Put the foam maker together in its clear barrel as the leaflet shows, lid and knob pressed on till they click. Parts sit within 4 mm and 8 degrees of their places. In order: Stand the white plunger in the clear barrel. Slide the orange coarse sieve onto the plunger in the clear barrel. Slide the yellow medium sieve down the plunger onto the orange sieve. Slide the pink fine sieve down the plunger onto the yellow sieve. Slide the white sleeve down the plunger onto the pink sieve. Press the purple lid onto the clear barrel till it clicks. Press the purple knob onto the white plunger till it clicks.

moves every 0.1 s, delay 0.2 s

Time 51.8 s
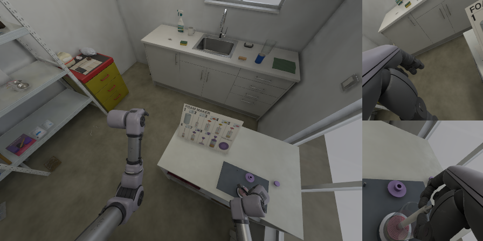C558 R602702259505600502591495541002t515533608i521554610m505545563r488543556l472540551e560647168 L445648342500600500490500401096t515512623i526395624m505394625r484394622l460398603e448643251

R500498500t499500500
R500497500t500499500i500501500
R500492500t500499500i500501500
R501485500t500497500i500503500
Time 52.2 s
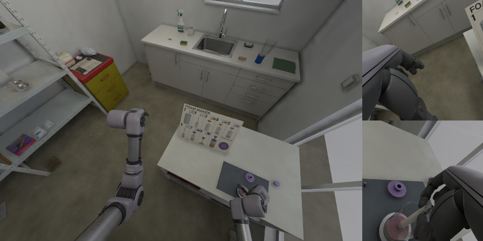C558 R602701259505600502591495541003t514532609i522556610m505545563r488543556l472540551e560647168 L445648342500600500490500401096t515512623i526395624m505394625r484394622l460398603e448643251

R503478503500501500500t501493499i501509499m500499503r500499503l500499502
R507475507500504500500t501491500i501511499m500498507r500498506l501498505
R512484515500506500500t500490500i501512500m500498507r500497507l501498506
R517499520500508501500t500490501i501511500m500499507r500499506l500499505
